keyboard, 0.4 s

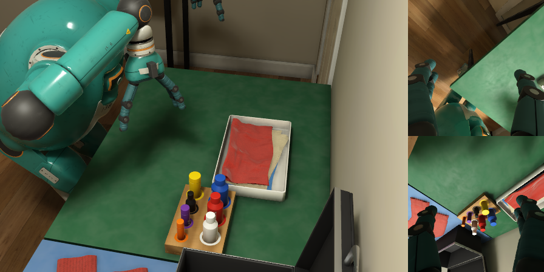R -120 633 896, 10 98 -14, 80 1 60, 126, tips 0 -76 145, 12 74 147, -12 74 147. L 13 644 1500, 8 100 -2, 54 -6 -84, 126, tips 0 75 145, 12 -74 146, -12 -74 146. Base. Camera 847, 0 62 79, 100 0 0

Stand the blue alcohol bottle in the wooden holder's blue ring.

esc
